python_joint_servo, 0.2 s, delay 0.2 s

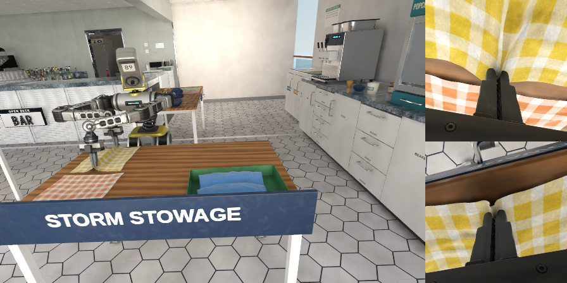R joints 88 38 -95 136 84 -87 98, 274 -102 838, 0 0 -100, -1 100 0, 2. L joints 86 -16 -89 40 76 -82 57, 552 -104 840, 21 0 -98, -1 100 0, 2. Torso joints 321. Base. Camera 1621 593 1377, -93 -4 -38, -2 100 -6
right.servo_j([1.531, 0.661, -1.651, 2.377, 1.474, -1.522, 1.712])
right.gripper.move(0.002)
left.servo_j([1.500, -0.275, -1.556, 0.695, 1.325, -1.425, 0.993])
left.gripper.move(0.002)
torso.move(0.321)
base.move(0.000, 0.000, 0.000)

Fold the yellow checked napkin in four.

right.servo_j([1.614, 0.631, -1.550, 2.368, 1.629, -1.578, 1.730])
right.gripper.move(0.000)
left.servo_j([1.566, -0.237, -1.505, 0.754, 1.344, -1.499, 0.999])
left.gripper.move(0.000)
